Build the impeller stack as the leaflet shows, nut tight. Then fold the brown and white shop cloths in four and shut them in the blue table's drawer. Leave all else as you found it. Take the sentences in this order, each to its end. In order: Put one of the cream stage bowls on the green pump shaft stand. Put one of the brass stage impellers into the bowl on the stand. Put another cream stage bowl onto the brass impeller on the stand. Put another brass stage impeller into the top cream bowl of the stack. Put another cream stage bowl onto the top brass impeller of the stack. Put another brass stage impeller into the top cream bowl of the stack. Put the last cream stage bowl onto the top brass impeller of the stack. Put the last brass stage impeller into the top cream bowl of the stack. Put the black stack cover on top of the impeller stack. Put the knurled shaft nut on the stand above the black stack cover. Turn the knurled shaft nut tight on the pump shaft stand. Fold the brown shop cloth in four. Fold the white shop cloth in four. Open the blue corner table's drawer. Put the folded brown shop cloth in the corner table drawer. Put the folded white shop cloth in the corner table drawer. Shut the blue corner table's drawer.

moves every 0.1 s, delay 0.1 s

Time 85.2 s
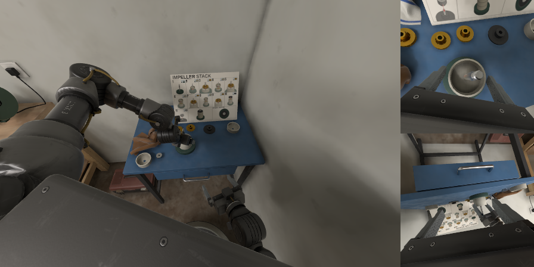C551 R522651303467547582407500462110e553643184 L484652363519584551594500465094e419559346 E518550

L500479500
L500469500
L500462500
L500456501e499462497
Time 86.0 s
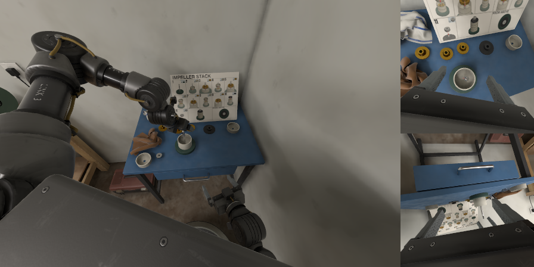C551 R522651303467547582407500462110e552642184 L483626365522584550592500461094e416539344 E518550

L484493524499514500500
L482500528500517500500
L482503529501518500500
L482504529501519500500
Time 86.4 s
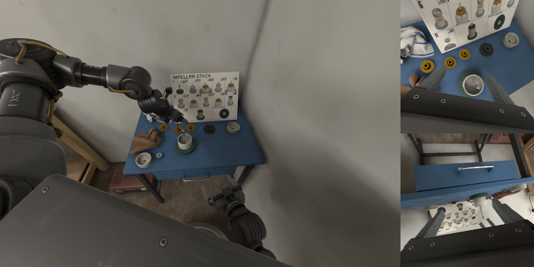C551 R522650303467547582407500462110e553643184 L477623374531584544583500444094e400541337 E518550

L482507528500518500500
L485513526500517500500
L489520524500515499500
L495531521501512499500
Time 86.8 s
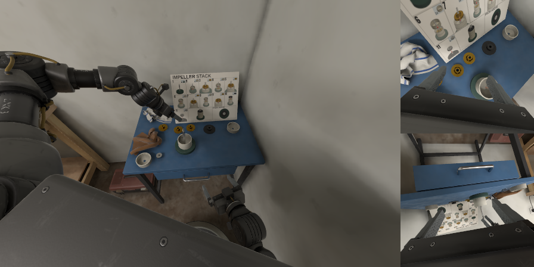C551 R522650303467547582407500462110e553643184 L471627385540584536567500425094e391546333 E518550

L499538518501510500500e513519509
L503540514500508500500e516518511
L504535511500506500500
L503526507501504500500
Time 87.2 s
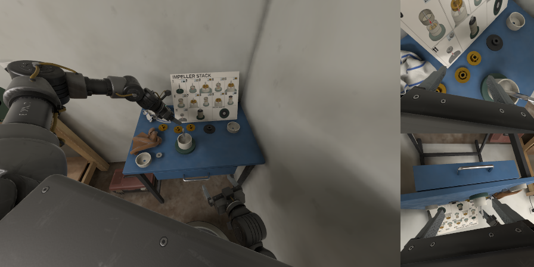C551 R522650303467547582407500462110e552643184 L470641392545584530556499417094e395552335 E518550

L501517503501503500500
L500508501
hold
hold
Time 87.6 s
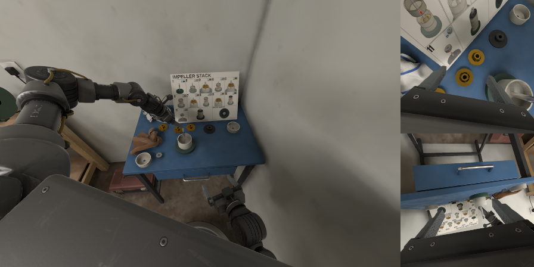C551 R522650303467547582407500462110e552643184 L471647394547584529553500415094e398557337 E518550

hold
L500502500500500500494
L500504500
L500507500500500500494
L500510500
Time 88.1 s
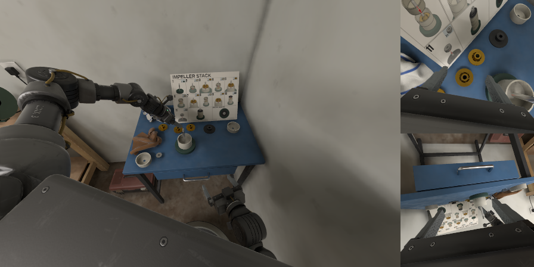C551 R522650303467547582407500462110e552643184 L471648394547584529553500415083e398557337 E518550

L500514500500500500494
L501516500
L501516499500500500494
L500515500
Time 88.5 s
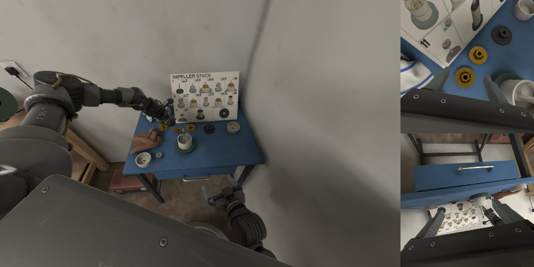C551 R522650303467547582407500462110e552643184 L471654394547584529553500415072e400561338 E518550

L500514499500499500494
L500511500
L500510500500500500494
L500508500
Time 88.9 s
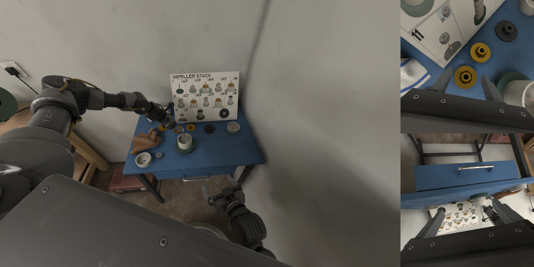C551 R522650303467547582407500462110e552643184 L471659394546584529554500416060e401564338 E518550

L500507500500500500494
L500505500
L500504500500500500494
hold
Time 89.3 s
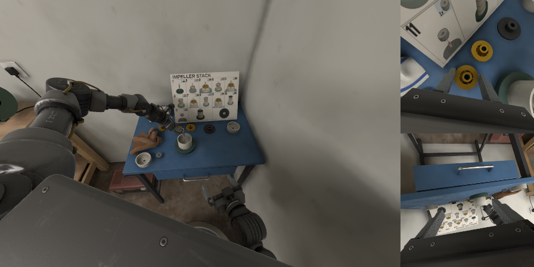C551 R522650303467547582407500462110e552643184 L471662394546584529553500415048e402566338 E518550

L500501499500500500494
hold
L500500500500500500494
hold
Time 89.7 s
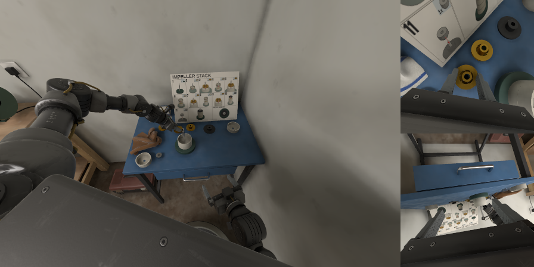C551 R522650303467547582407500462110e552643184 L471662393546584529553500415036e402566338 E518550

hold
L500500500500500500494
hold
L500500500500500500494
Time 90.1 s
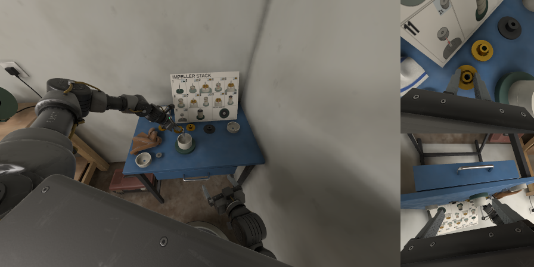C551 R522650303467547582407500462110e552643184 L471662394546584529553500415030e402566338 E518550

hold
L500499499500500500494
hold
L500499500500500500494
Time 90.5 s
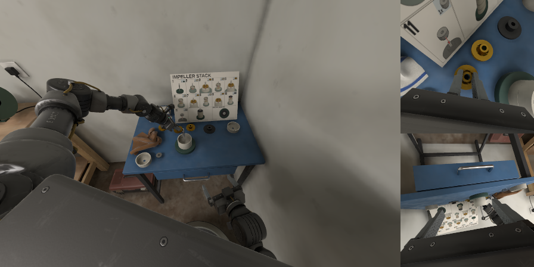C551 R522650303467547582407500462110e552643184 L471662393547584529553499415021e402566338 E518550

hold
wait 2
L500497500
L500494500
L501486499500499500500
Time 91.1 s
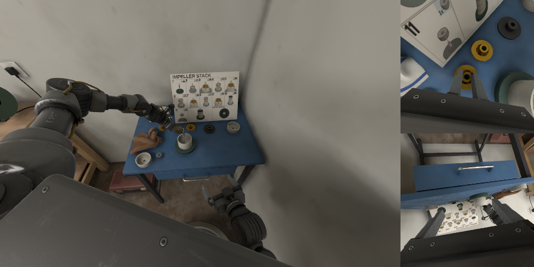C551 R522650303467547582407500462110e552643184 L471661394547584529553499415021e402566338 E518550

L501478498500497500500
L501467498500495500500
L501458497500492500500e489474496
L502451495500490500500e490471496
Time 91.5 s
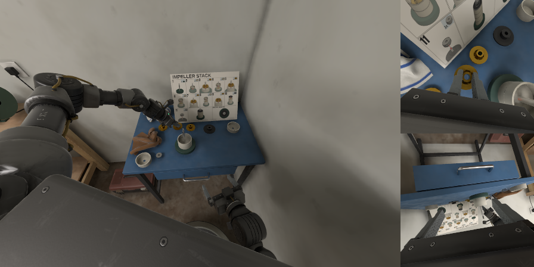C551 R522650303467547582407500462110e552643184 L471651393545584531558500418021e399562337 E518550

Re501497499 L502448494500489501500e491470496
L503448493500488501500e494471496
L504452491499488500500e497473497
L507460486500487500500
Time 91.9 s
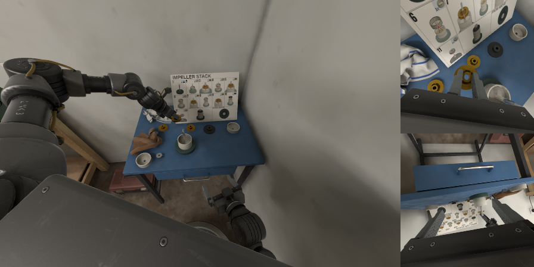C551 R522651303467547582407500462110e553643184 L472632390539584538570500428021e395551336 E518550

L509471479500487500500
L513483472500486500500
L515492467499486500500
L517498464499486501500
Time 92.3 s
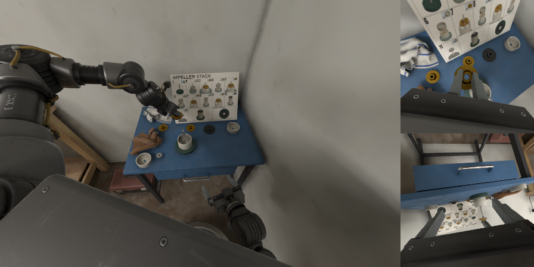C551 R522651303467547582407500462110e553643184 L476621382532584545582500443021e396543335 E518550

L517500463499486501500
L515502466500487500500e538486515
L512503471500489500500
L509503479500492500500
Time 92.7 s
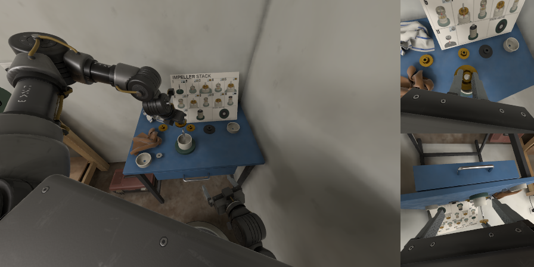C551 R522651303467547582407500462110e552643184 L481621368523584550591500458021e408539341 E518550

L506504487500495500500
L502504494
hold
L500502499
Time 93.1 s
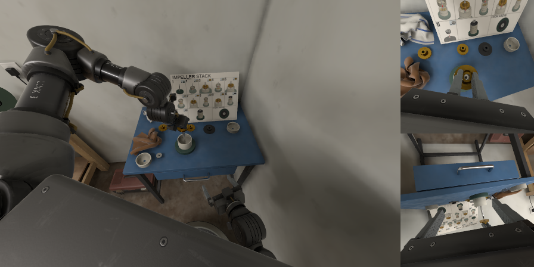C551 R522650303467547582407500462110e552643184 L483623363520584551593500464021e417537343 E518550

hold
hold
hold
L500500500
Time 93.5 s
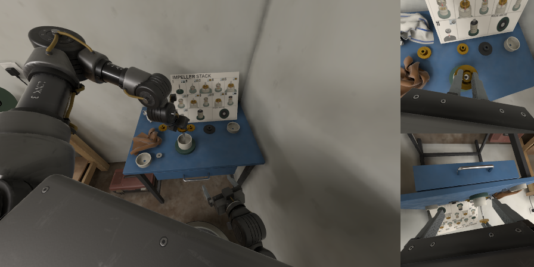C551 R522650303467547582407500462110e552643184 L484623363520584551593500464021e417537344 E518550

L500501500
L500503500
L501504500
L501505499
L501505499
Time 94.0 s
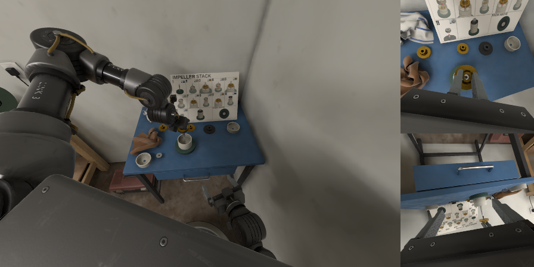C551 R522650303467547582407500462110e553643184 L484624363520584551593500464021e418538344 E518550

L500506499
L500506500
L500506500
L500506500
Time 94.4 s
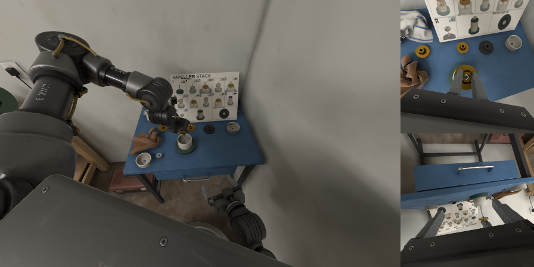C551 R522650303467547582407500462110e553643184 L484627363520584551593500464021e418540344 E518550

L500505500
L500505500
L500506500
L500506499
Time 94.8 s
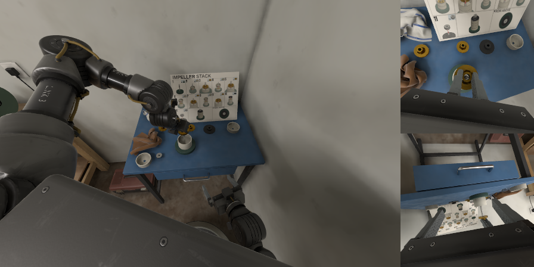C551 R522650303467547582407500462110e553643184 L484629363520584551593500464021e418542345 E518550

L500506500
L500505500
L500506500
L500506499
